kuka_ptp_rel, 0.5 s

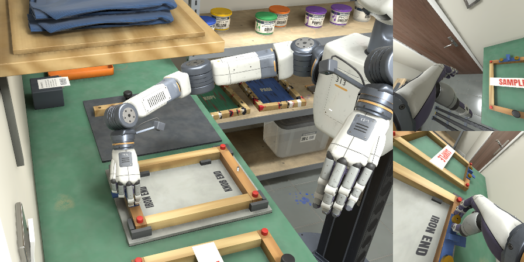R joints 75 37 -72 52 104 -67 -54, 697 -262 64, -1 0 -100, 48 88 -1, 20, tips 15 30 125, 24 65 126, 7 64 126, -10 40 66, -21 39 59. L joints 111 41 -72 84 71 -102 50, 611 254 412, 0 0 -100, -97 -24 0, 96, tips 15 12 123, 21 -106 124, 4 -106 125, -13 -107 122, -28 -104 102. Torso joints 630. Base. Camera 1209 550 924, -56 -62 -56, -76 65 5

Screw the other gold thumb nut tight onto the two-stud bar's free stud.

R: PTP_REL {A1 0.42, A2 6.10, A3 -5.46, A4 13.01, A5 -5.66, A6 12.48, A7 23.95}
R: GRIP(2.8)
R: SET_thumb({thumb_x 1.2, thumb_y 13.6, thumb_z -5.0})
R: SET_index({index_x -1.4, index_y -3.3, index_z -2.2})
R: SET_middle({middle_x -1.1, middle_y -4.7, middle_z -2.5})
R: SET_ring({ring_x 0.1, ring_y 0.1, ring_z -4.3})
R: SET_little({little_x 0.8, little_y 0.0, little_z -3.0})
L: PTP_REL {A1 -0.08, A2 0.03, A3 -0.02, A4 0.00, A5 -0.03, A6 0.08, A7 -0.01}
